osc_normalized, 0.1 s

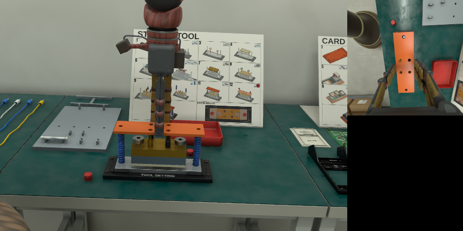R 582 -142 932, 1 0 -100, 97 22 1, 55. Camera -103 -321 1246, 90 20 -39, 23 -97 4

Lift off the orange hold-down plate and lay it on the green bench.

[-0.009, 0.052, 0.073, 0.003, 0.001, 0.000, 0.31]
